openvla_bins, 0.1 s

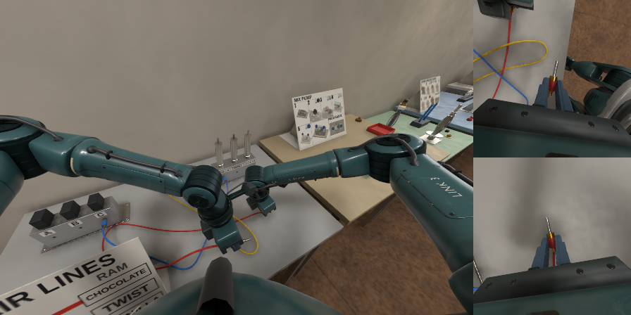R 100 199 601, 22 66 72, 49 56 -67, 14. L -6 215 402, 26 78 57, 35 47 -81, 14. Base. Camera 578, 0 -77 -63

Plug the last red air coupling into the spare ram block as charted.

142 123 127 128 121 122 0 117 120 140 132 122 124 0 128 128 128
